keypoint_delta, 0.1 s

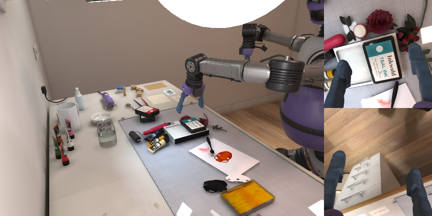R 444 383 1334, 0 100 0, -38 0 -93, 100. L 96 433 982, -11 96 26, 92 0 38, 95. Camera 543, -2 40 92, 100 6 0

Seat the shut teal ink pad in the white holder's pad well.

R500500500 L494480514506500502496500498
